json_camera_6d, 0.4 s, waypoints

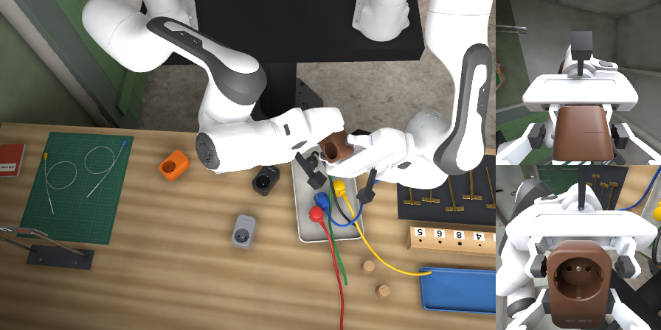R 167 -65 878, 86 -14 49, -42 34 84, 50. L 191 -35 882, -90 -20 -38, 42 -34 -84, 76. Camera 1083, -9 -39 -92
{"right": {"position": [0.167, -0.065, 0.878], "rotation": [0.286, 0.930, -0.232, -0.419, 0.339, 0.843], "gripper": 0.050}, "left": {"position": [0.191, -0.035, 0.882], "rotation": [-0.043, 0.920, -0.390, 0.425, -0.336, -0.840], "gripper": 0.076}}

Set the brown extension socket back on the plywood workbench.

{"right": {"position": [0.096, -0.064, 0.866], "rotation": [0.246, 0.940, -0.236, -0.480, 0.330, 0.813], "gripper": 0.040}, "left": {"position": [0.193, -0.036, 0.882], "rotation": [-0.041, 0.920, -0.391, 0.406, -0.342, -0.848], "gripper": 0.076}}
